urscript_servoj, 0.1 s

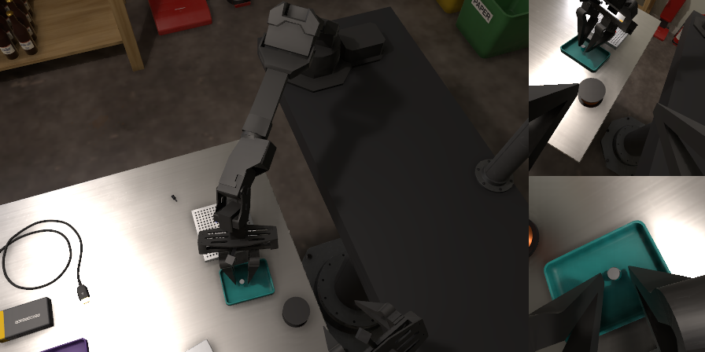R joints 50 45 61 19 46 146, 429 52 871, 12 51 -85, 97 -25 -2, 23. L joints 27 -20 137 62 41 95, 299 214 1003, 21 -76 -61, -95 -30 6, 66. Camera 482 318 1755, -17 -46 -87, -95 32 1
servoj([0.8807, 0.7872, 1.0710, 0.3287, 0.8101, 2.5438]) # right
rq_move(166) # right
servoj([0.4731, -0.3500, 2.3858, 1.0830, 0.7214, 1.6637]) # left
rq_move(0) # left

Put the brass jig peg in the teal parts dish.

servoj([0.8807, 0.7872, 1.0710, 0.3270, 0.8117, 2.5460]) # right
rq_move(168) # right
